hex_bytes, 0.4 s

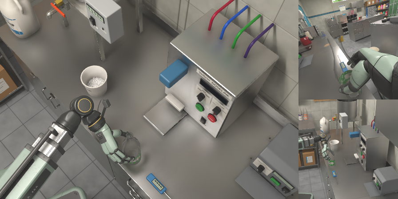R -68 1150 407, 72 70 4, 6 0 -100, 66, tips 15 7 125, 21 89 126, 4 87 126, -12 85 122. Camera 1269, 0 89 46, 100 0 0

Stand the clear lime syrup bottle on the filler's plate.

8008008008008008005338007E37FF7FF7CE80080082A8028017B0800
